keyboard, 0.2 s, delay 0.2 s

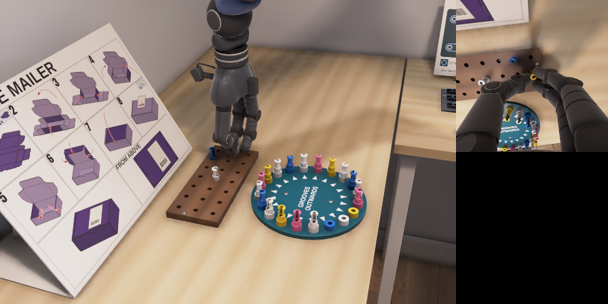R -9 499 829, 0 100 6, 50 -6 86, 0, tips 0 -11 177, 15 11 179, -15 12 178. Base. Camera 538, -3 53 85, 100 5 0

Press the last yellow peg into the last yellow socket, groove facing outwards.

> r14 x1 thumb 0 7 -1 index 0 -5 -2 middle 0 2 -1
